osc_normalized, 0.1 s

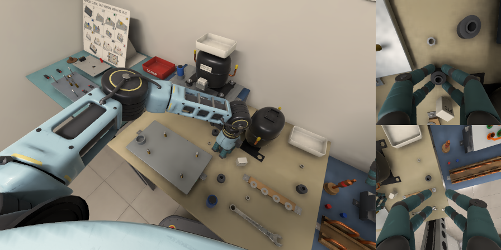R 315 -389 1035, 0 1 -100, -62 -79 -1, 24, tips 19 -20 131, 19 20 131, -19 20 131, -19 -20 131. L 435 -62 818, 0 0 -100, 81 -58 0, 10, tips 19 13 131, 19 -14 131, -19 -14 131, -19 15 131. Base. Camera 125 14 1378, 58 14 -80, 22 -97 0

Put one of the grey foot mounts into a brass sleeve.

[0.000, 0.000, 0.000, 0.000, 0.000, 0.000, 0.57, 0.000, 0.000, 0.000, 0.000, 0.000, 0.000, 0.000, 0.000, 0.000, 0.000, 0.000, 0.000, 0.000, 0.000, 0.000, 0.000, 0.000, 0.000, 1.00, 0.000, -0.012, 0.000, 0.000, 0.010, 0.000, 0.000, 0.009, 0.000, 0.000, -0.009, 0.000, 0.000, 0.000, 0.000]
